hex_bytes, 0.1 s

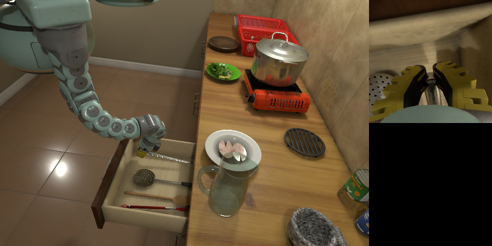R -133 866 778, -41 90 13, 14 -9 99, 11. Camera 932, 6 65 76, 100 -9 0

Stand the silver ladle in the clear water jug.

81B8137D07F48407FDFF2
